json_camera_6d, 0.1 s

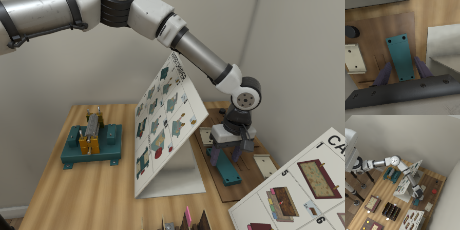R 156 132 599, -8 82 57, -96 9 -27, 62. Base. Camera 480, 7 -82 -57
{"arm": {"position": [0.156, 0.132, 0.599], "rotation": [0.270, 0.567, -0.778, -0.959, 0.089, -0.268], "gripper": 0.062}, "base": [0.000, 0.000, 0.000]}

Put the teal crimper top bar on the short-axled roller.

{"arm": {"position": [0.155, 0.142, 0.605], "rotation": [0.276, 0.566, -0.777, -0.958, 0.093, -0.272], "gripper": 0.062}, "base": [0.000, 0.000, 0.000]}
